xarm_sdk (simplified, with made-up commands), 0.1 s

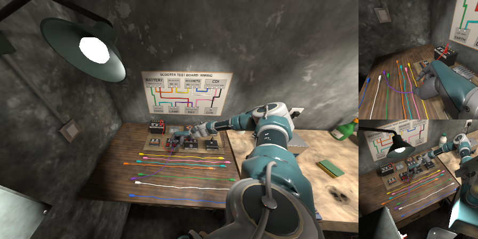R 481 -304 111, -6 69 -72, 98 16 8, 7, tips 16 31 124, 15 63 125, 7 44 74, -10 40 66, -22 40 59. Base. Camera 118 -60 719, 58 -47 -66, -63 -77 0
arm.set_servo_cartesian([480.9, -304.3, 111.1, 173.8, -43.2, 103.8])
arm.set_gripper_position(63)
arm.move_thumb(15.6, 30.9, 124.2)
arm.move_index(15.2, 62.5, 125.4)
arm.move_middle(6.5, 43.6, 73.7)
arm.move_ring(-10.2, 40.2, 65.8)
arm.move_little(-21.7, 39.7, 58.7)
base.move(0.0, 0.0, 0.0)

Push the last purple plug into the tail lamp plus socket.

arm.set_servo_cartesian([483.1, -250.6, 99.1, 174.9, -42.7, 101.5])
arm.set_gripper_position(61)
arm.move_thumb(15.5, 30.9, 124.2)
arm.move_index(15.0, 62.3, 125.3)
arm.move_middle(6.5, 43.7, 73.9)
arm.move_ring(-10.2, 40.6, 65.3)
arm.move_little(-20.7, 38.7, 59.7)
base.move(0.1, 0.0, 0.0)
